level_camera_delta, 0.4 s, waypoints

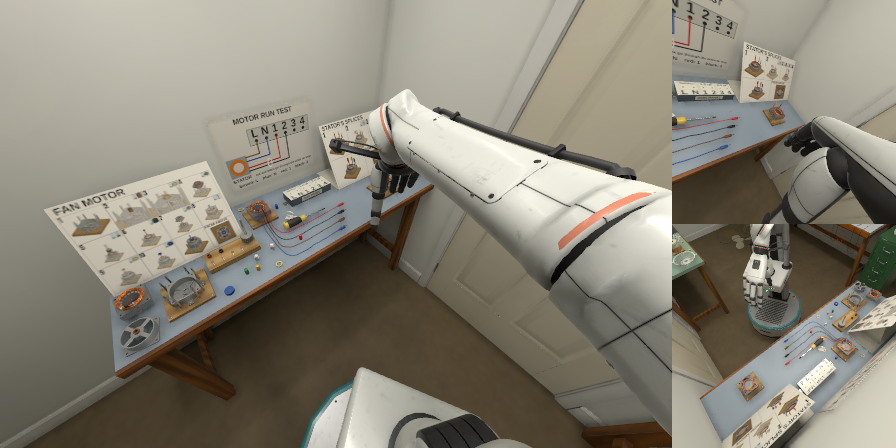R 128 395 483, 0 100 0, 36 0 93, 136, tips 21 -15 175, 30 148 177, 6 149 178, -18 150 173, -40 147 146. Base. Head 21 45. Camera 661, 0 70 71, 100 0 0

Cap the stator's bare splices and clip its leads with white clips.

R500500500500500500482i494500500m501437479r501441491l502469509
